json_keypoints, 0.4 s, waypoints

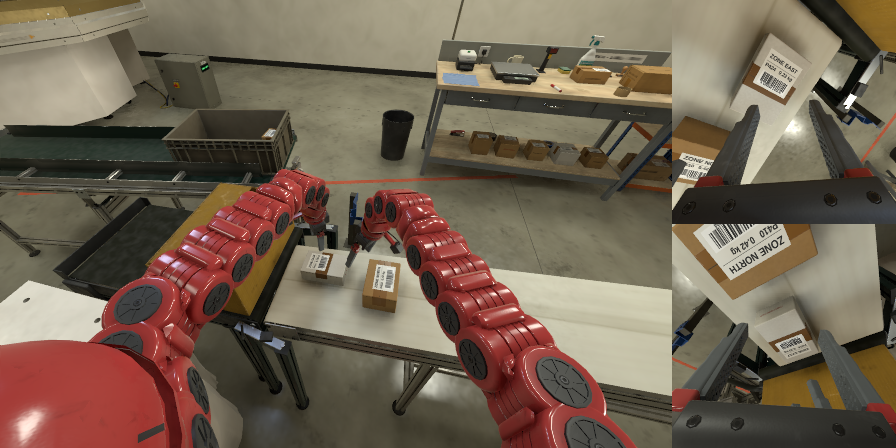R 695 81 183, 10 22 -97, -85 53 3, 80. L 729 227 182, 20 5 -98, 76 63 19, 56. Camera 165 21 852, 69 17 -71, 24 -97 0
{"right": {"points": [683.0, 54.3, 298.9, 737.4, 54.0, 180.9, 652.9, 107.4, 184.1]}, "left": {"points": [704.8, 220.9, 298.8, 758.1, 250.4, 188.7, 700.5, 202.9, 174.3]}}

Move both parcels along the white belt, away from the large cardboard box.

{"right": {"points": [681.4, 50.2, 268.3, 746.0, 68.0, 156.9, 651.8, 101.1, 152.4]}, "left": {"points": [721.6, 241.6, 254.7, 785.9, 274.0, 151.5, 718.5, 247.1, 128.9]}}
